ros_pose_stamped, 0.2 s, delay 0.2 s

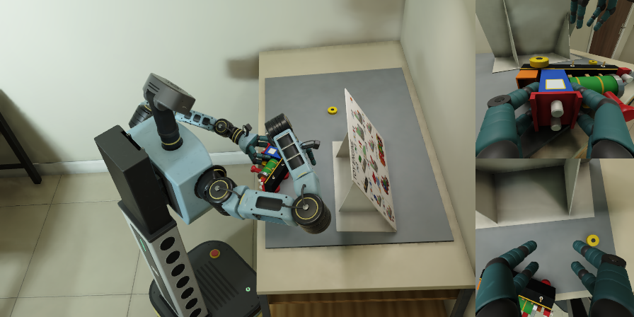R 375 -264 942, 27 -24 -93, -74 -67 -4, 52, tips 19 -34 131, 19 34 131, -19 34 131, -19 -34 131. L 402 -35 825, 27 -95 -19, -96 -28 3, 38, tips 19 27 131, 19 -27 130, -19 -27 131, -19 27 131. Base. Camera -373 -1099 2213, 35 59 -72, 78 -61 -13
right_pose: {position: {x: 0.3748, y: -0.2636, z: 0.9421}, orientation: {x: 0.896, y: -0.405, z: 0.176, w: 0.057}}
right_gripper: {position: 0.0521}
right_thumb: {thumb_x: 0.0186, thumb_y: -0.0339, thumb_z: 0.1313}
right_index: {index_x: 0.0186, index_y: 0.0345, index_z: 0.1313}
right_middle: {middle_x: -0.0186, middle_y: 0.0341, middle_z: 0.1312}
right_ring: {ring_x: -0.0186, ring_y: -0.0339, ring_z: 0.1315}
left_pose: {position: {x: 0.4022, y: -0.0351, z: 0.8252}, orientation: {x: 0.622, y: -0.456, z: 0.502, w: 0.392}}
left_gripper: {position: 0.0378}
left_thumb: {thumb_x: 0.0186, thumb_y: 0.0270, thumb_z: 0.1306}
left_index: {index_x: 0.0186, index_y: -0.0270, index_z: 0.1304}
left_middle: {middle_x: -0.0186, middle_y: -0.0267, middle_z: 0.1307}
left_ring: {ring_x: -0.0186, ring_y: 0.0271, ring_z: 0.1308}
base: {forward: 0.0000, left: 0.0000, turn_left: 0.000}

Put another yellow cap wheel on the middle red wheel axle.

right_pose: {position: {x: 0.3457, y: -0.3201, z: 0.9118}, orientation: {x: 0.734, y: -0.646, z: 0.165, w: 0.128}}
right_gripper: {position: 0.0522}
right_index: {index_x: 0.0186, index_y: 0.0345, index_z: 0.1312}
right_middle: {middle_x: -0.0186, middle_y: 0.0342, middle_z: 0.1311}
right_ring: {ring_x: -0.0186, ring_y: -0.0340, ring_z: 0.1314}
left_pose: {position: {x: 0.4021, y: -0.0352, z: 0.8255}, orientation: {x: 0.622, y: -0.456, z: 0.502, w: 0.393}}
left_gripper: {position: 0.0228}
left_thumb: {thumb_x: 0.0187, thumb_y: 0.0167, thumb_z: 0.1284}
left_index: {index_x: 0.0186, index_y: -0.0087, index_z: 0.1253}
left_middle: {middle_x: -0.0186, middle_y: -0.0079, middle_z: 0.1248}
left_ring: {ring_x: -0.0186, ring_y: 0.0085, ring_z: 0.1258}
base: {forward: 0.0000, left: -0.0001, turn_left: 0.000}
